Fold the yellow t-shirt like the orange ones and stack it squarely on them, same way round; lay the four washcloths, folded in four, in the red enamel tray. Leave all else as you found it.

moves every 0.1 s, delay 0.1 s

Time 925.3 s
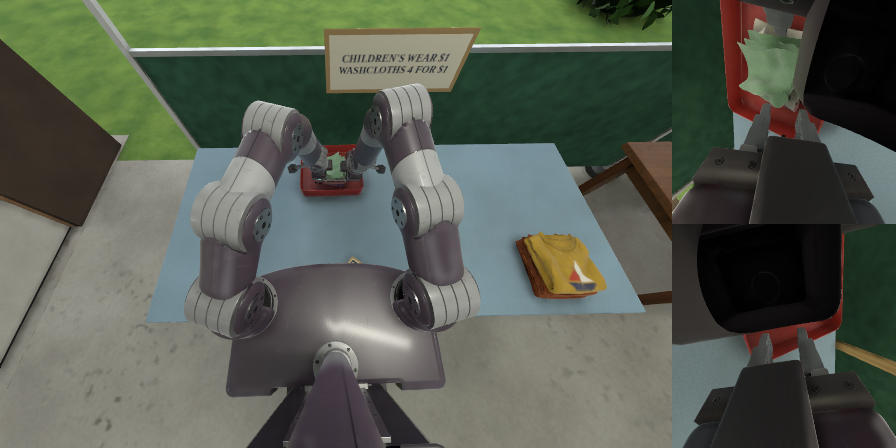C566 R513688387487589544497455589041e529575331 L486687388502590544503544410041e474579325

R503494491493501498500 L487496488493500500500
R503495491494501498500 L487496489494500500500
R502495491494501498500 L488496490493501500500
R503494488492502498500e501494495 L481494488491501500500e485493497
R506493483489502497500e503495490 L471493483488501499500e477494493
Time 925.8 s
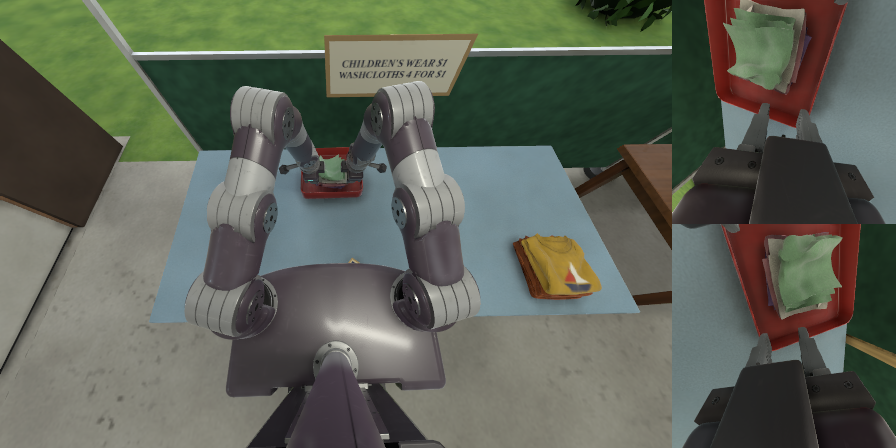C566 R515689382491594533497467594041e529575330 L479689383503594534503534406041e470576329

R505493485491501498500 L475491481489501498500
R502494492495500499500
L498497497498500500500
hold
hold
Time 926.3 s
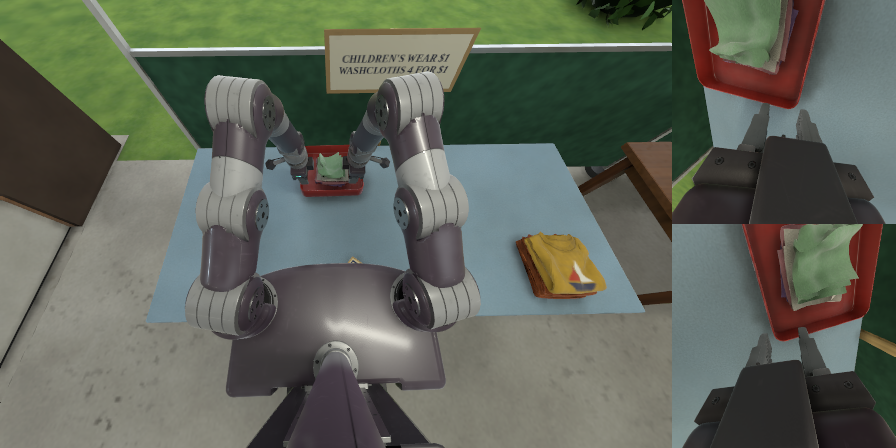C566 R516682378494597523498477597041e530568328 L471683378504597524503524403041e464569327

R493501514503501501492 L506502508500500493494
R487503529506501502482 L511503517500500486487
R485505535506501502500 L513505522501500483500
R486505533506501502490 L514505521501500483493
R486505529507501503500 L514505518501500483500
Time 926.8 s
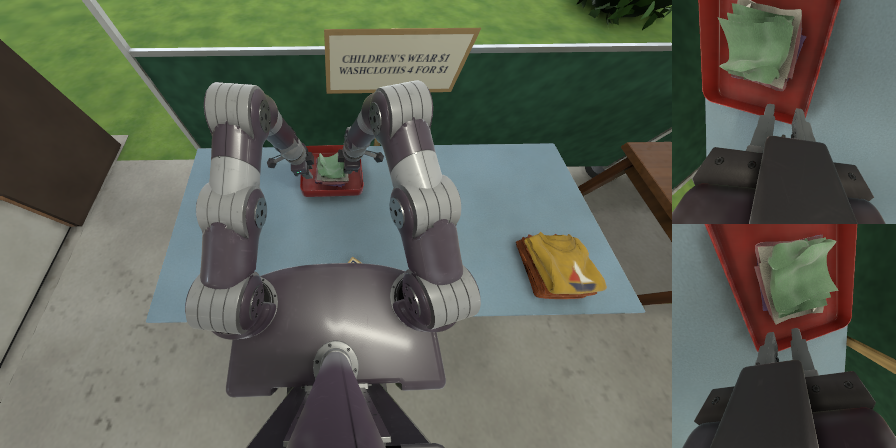C566 R512684390492595529500471596013e528574330 L476685385521595524508523403021e460573329

R487506526507500503497 L513505516502500484500
R487508525505500502500 L512506514502500489500
R486510524 L512508512501500494496
R486513521 L513511510
R487514519501500500491 L513513508
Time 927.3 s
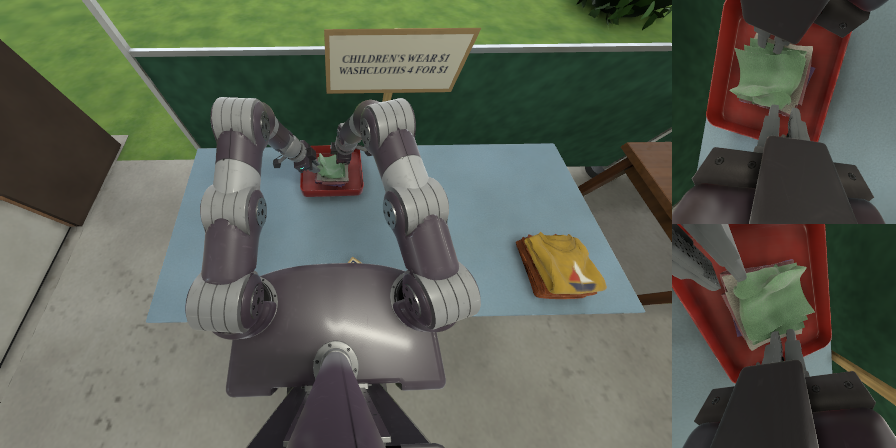C566 R504689404489593536502464593009e525585335 L482688393539589525512522403017e457583334

R490515516 L510513506
R492514512 L507512505
R495514508 L504512503
R497514504 L502512501500500500497
R498514503 L502511500
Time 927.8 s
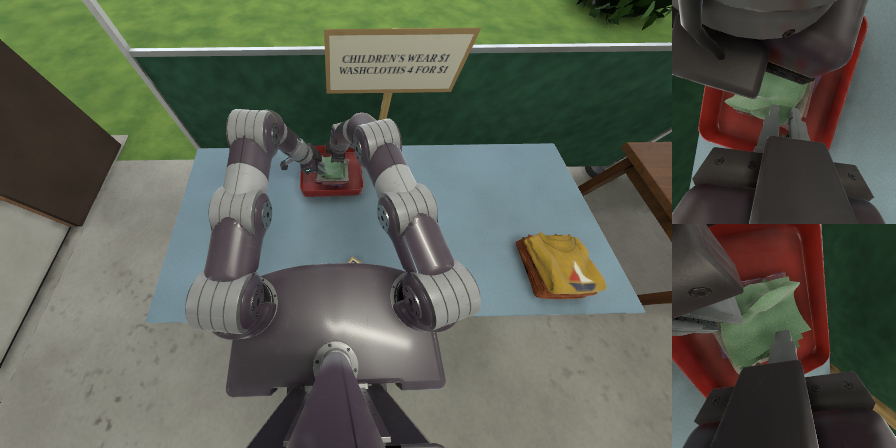C566 R500697411490593536502464593000e523599338 L486695396539589525512522403017e460591337

R498513502501500500500 L502512500
R499513501 L501512500
R500512500 L500511500
R500508500 L500506500
hold
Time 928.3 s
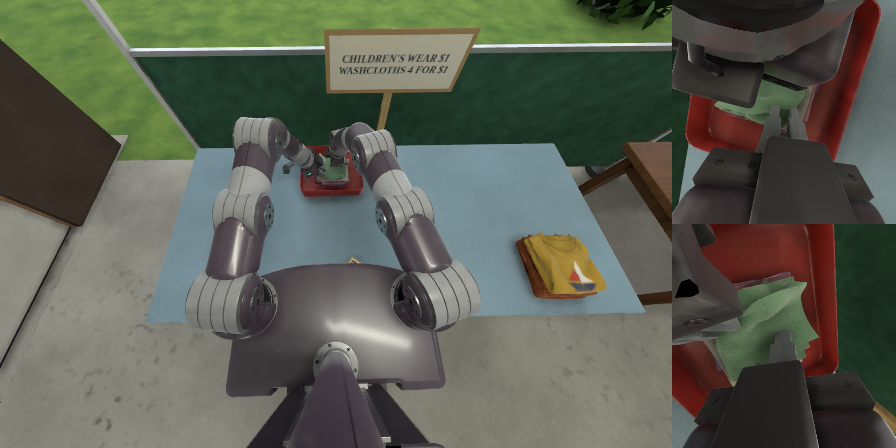C566 R499703412490592537502463593000e522607338 L487701397539589524512522403014e460597338

hold
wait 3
R500502499 L500502499
R500503499 L500503499
R500504499 L500504499
R500504499 L500504499
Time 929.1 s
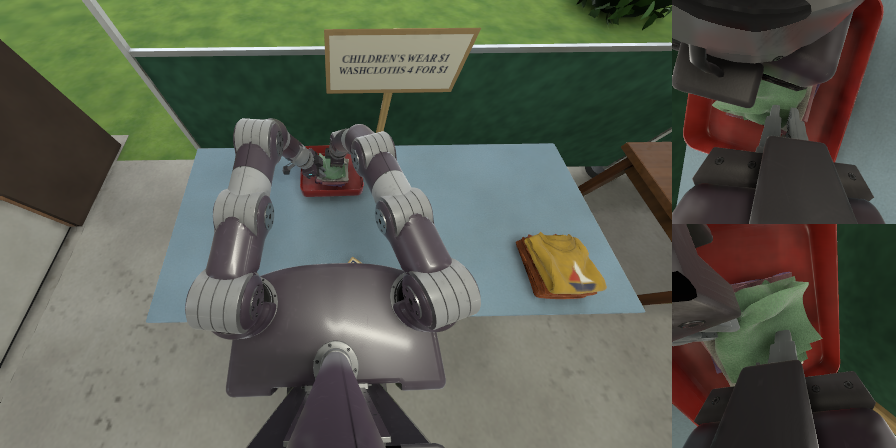C566 R499704412490592537502463593000e522608338 L487702397539589525512522403014e460598338

hold
hold
hold
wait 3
R503500498
R505500495 L501501500
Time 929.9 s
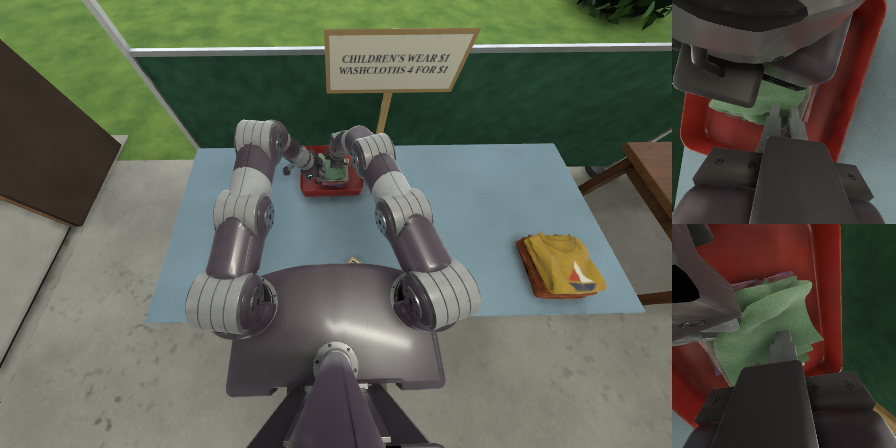C566 R499706412490592537502463593000e522609338 L487703397539589525512522403014e460599338

R505500494
R505500494 L500501499
R505500495
R504500495 L500501499
R503500496
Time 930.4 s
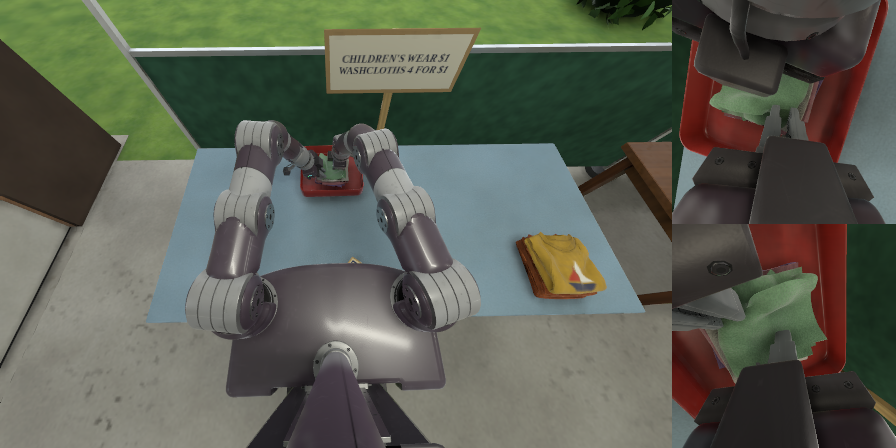C566 R502706410490592537502463593000e523606339 L487704397539589525512522403014e460599338

L500501499
hold
R500500499
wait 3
R500498498
R500497497
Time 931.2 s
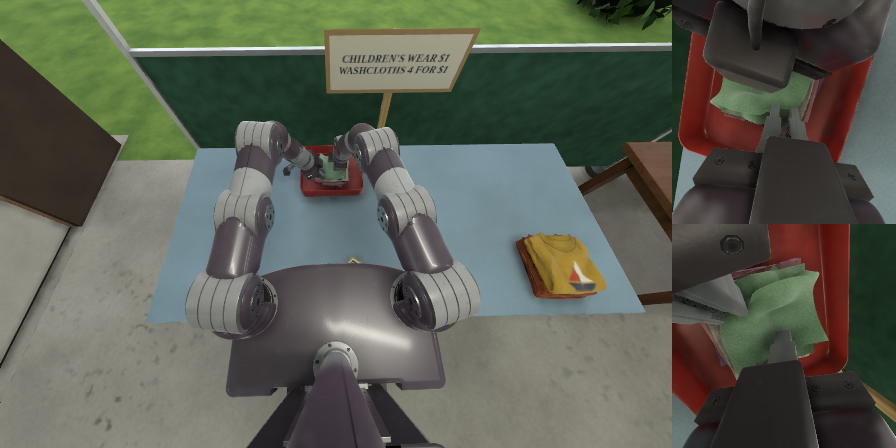C566 R503706409490592537502463593000e524605339 L487704397539589525512522403014e460600338

R500497496
R501498496
R501499496
R501500495
R501500494
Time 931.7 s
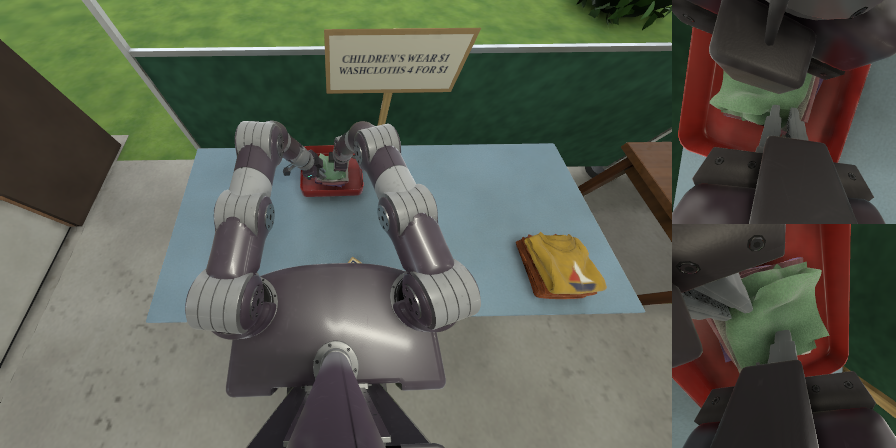C566 R503705407490592537502463593000e524603338 L487704397539589525512522403014e460600338

R502500494
hold
R501499498
hold
hold
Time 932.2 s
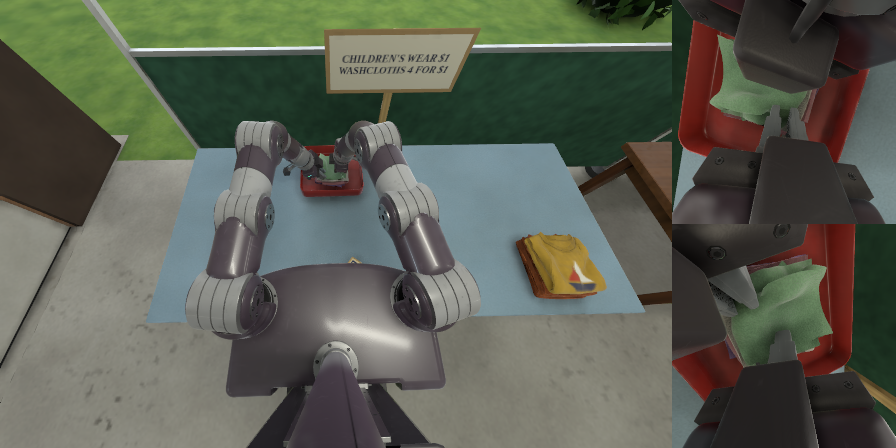C566 R503705405490592537502463593000e524601338 L487704397539589525512522403014e460600338

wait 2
R500500499
hold
R500496498 L500501499
R500491497500500500510
R501486495 L499495498
R503482493500500500513 L497487497
R506480490 L496481496
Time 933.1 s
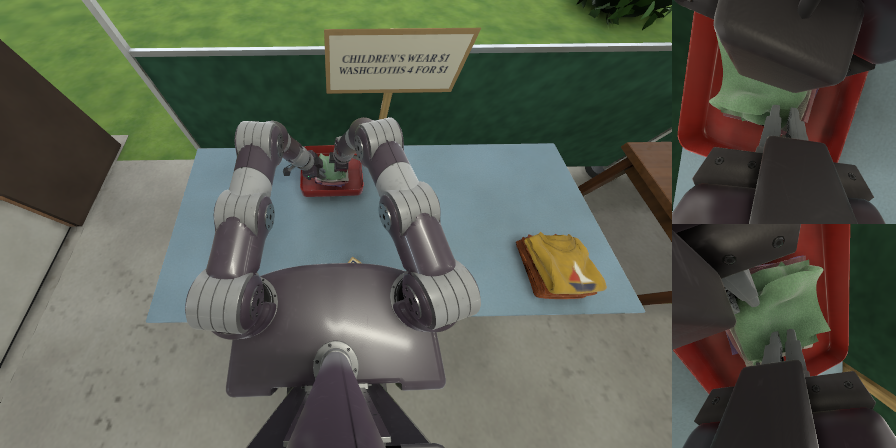C566 R503701404490592537502463593010e524597337 L486704396539589525512522403014e460599338

R508479488500500500510 L495479496501500500500
R510480486498500499500 L496482501503499502500
R512480483496500498511 L497487506504498503500
R516480480495500497500 L498490513505497503500
R520481476495499497509 L498491519506497503500
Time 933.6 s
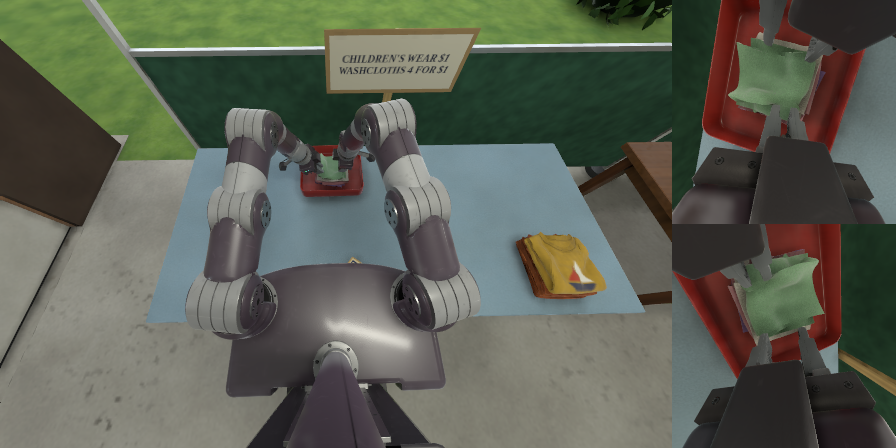C566 R508690398491593535501465594041e526584334 L484694397537589528513525404014e460590336

R523482472495499498500 L498493525506498503500
R524482472495500498500 L498495527506498503500
R516489482496500498500 L499497517
R506497492 L500499506502499501500
R501500498
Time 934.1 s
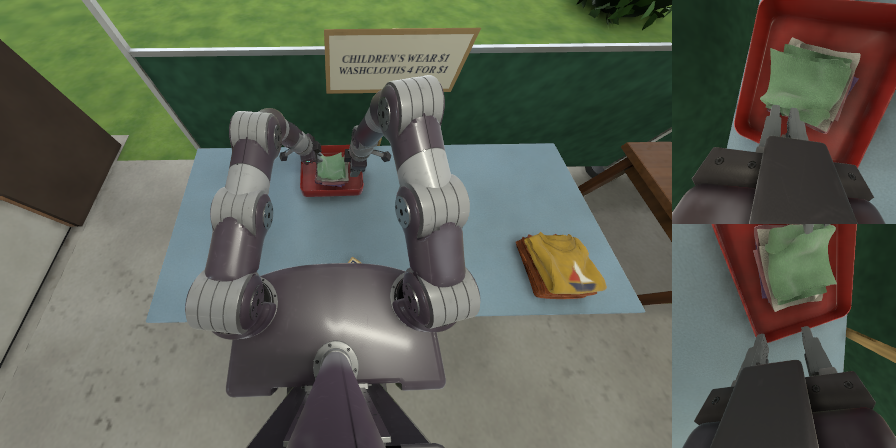C566 R518681386494596528499472596050e531570329 L483691408531587538515535407014e460593337

hold
L501500501499500500500
L504504507496502502500
L505510512493503505500
L504514512491503507500
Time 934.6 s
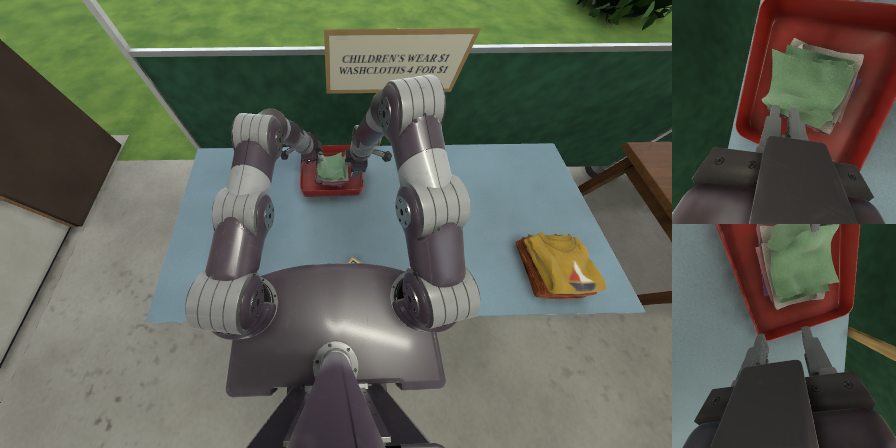C566 R519681386494596527499473596050e532570329 L484692410531588536514533407014e461596338

L503513510492502507500
L501514506495501505500
L500515504
L501517502
L501517501
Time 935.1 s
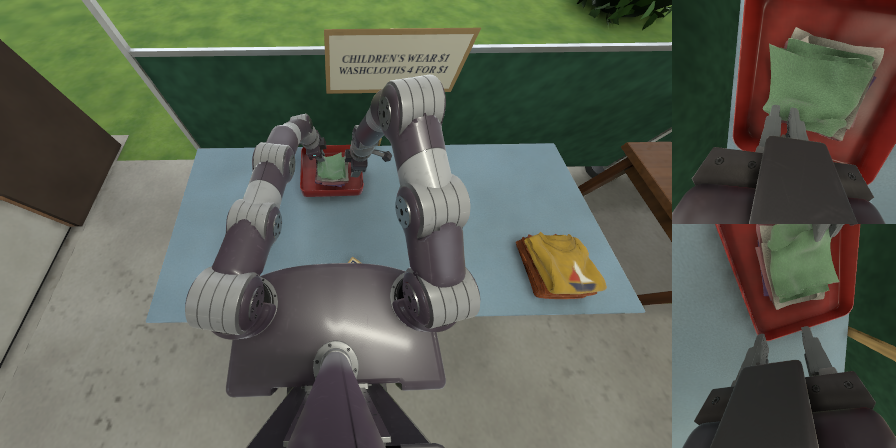C566 R518681386494596527499473596050e531570329 L485700415523594524508523403014e464617338

L501513501
L501509501
hold
L500502499
hold
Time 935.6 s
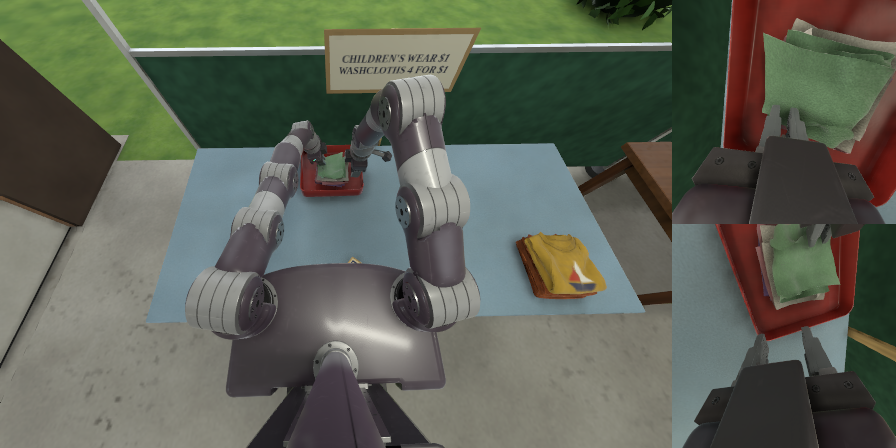C566 R519681386494596527499473596050e531570329 L486706416523594524508523403014e464630336

hold
hold
hold
R501498497500500500505 L500491498
R502497495500500500510 L499483497
R503495493 L497477496
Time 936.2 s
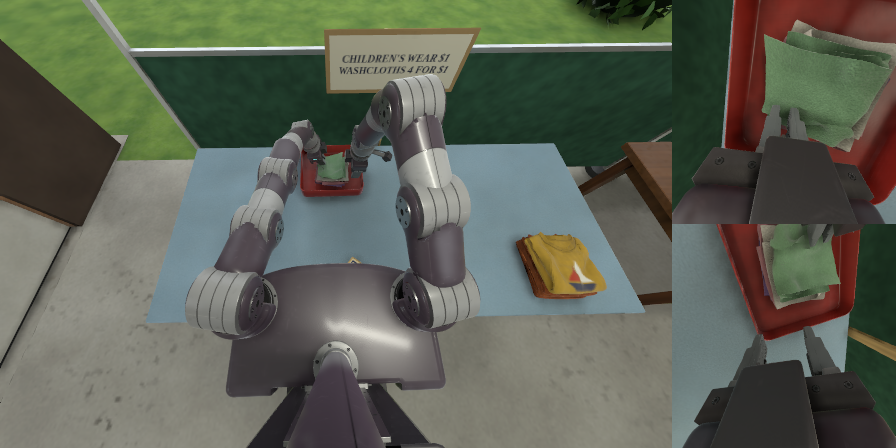C566 R519681385494596527499473596060e532570329 L486704415524594525508523403014e464627337

R503495492500500500506 L496477493500500501513
R504494492 L493476489500500502500
R505493491498500500506 L490476484500500504512
R506492490 L486475477499500505500
R507492490498500500506 L484474472499500505512
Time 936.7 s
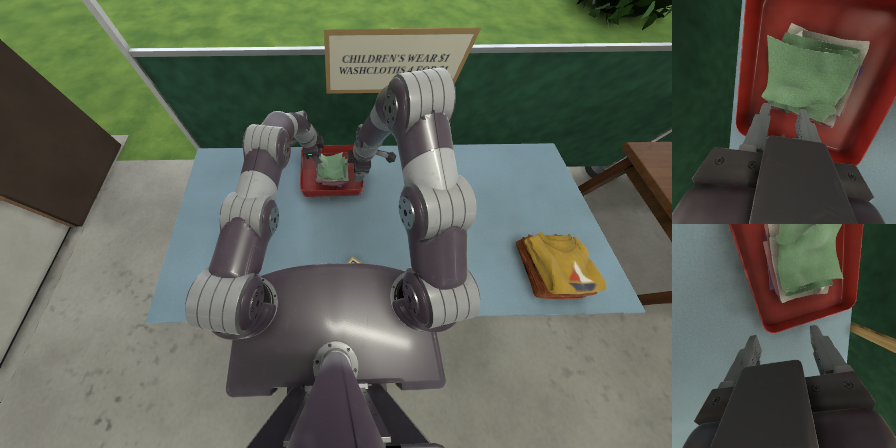C566 R521678381494596526499474597072e533566326 L482691410520595525507524403039e463602338

R508492489497500500500 L482476468499500505500
R508492489497500500506 L482477466499500505514
R508492489498500500500 L482479465498500505500
R508493489498500500505 L483480464497500504515
R507493490497500500500 L483481462496500504500
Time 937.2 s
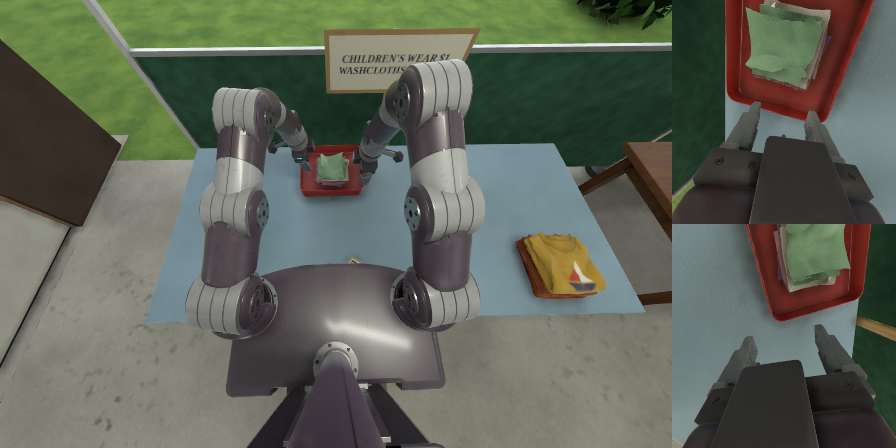C566 R525673376494597522499478598089e536561323 L473679393512596524505524403078e461577331

R507494490497500499505 L483483461495500504515
R507494490498500499500 L483484458495501505500
R507494490498500500500 L484486459496501504500
R505496493 L490491473
hold
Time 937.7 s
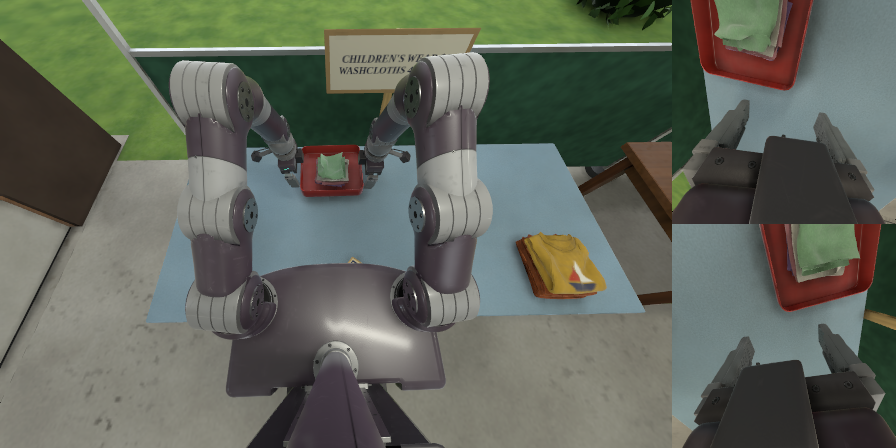C566 R529670371494598518499482598094e538558321 L464670373506598519503518402094e458560321

L499501498499500501500
L500501500
hold
hold
hold
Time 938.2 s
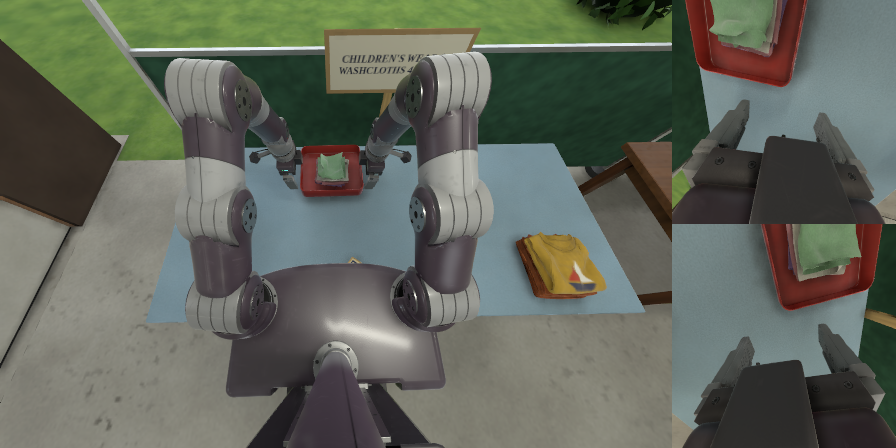C566 R529670371494598517499482598094e538557320 L464670372505598518503518402094e458559320

hold
hold
hold
hold
hold
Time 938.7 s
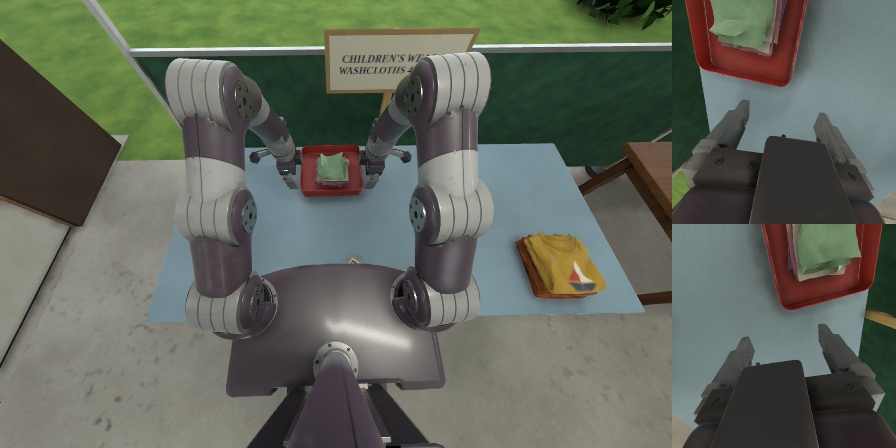C566 R529670371494598517499482598094e538557320 L464670372505598518503517402094e458559320

hold
hold
hold
hold
hold
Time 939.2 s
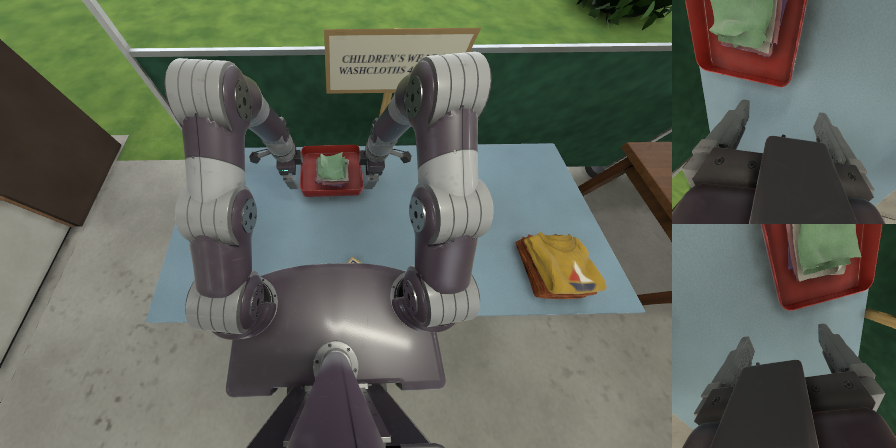C566 R529670371494598517499482598094e538557320 L464670372505598518503517402094e458559320

done
